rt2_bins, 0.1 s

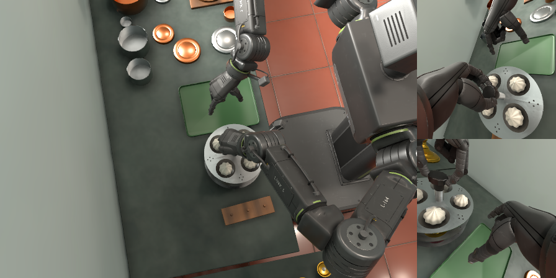R 426 -73 152, -6 25 -97, 97 24 0, 56, tips 12 -7 104, 12 86 105, 6 36 62, -9 34 55, -18 33 50. L 426 58 189, -9 9 -99, -72 68 13, 24, tips 13 -21 104, 20 -58 105, 4 -58 105, -8 -35 48, -18 -34 44. Base. Camera 561 363 1402, -5 -27 -96, -98 20 0

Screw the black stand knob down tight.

0 128 128 128 128 128 128 78 128 128 128 128 128 128 128 128 128 128 128 128 128 128 128 128 128 128 128 128 87 227 128 128 128 128 128 128 128 128 128 128 128 128 128 128 128 128 128 128
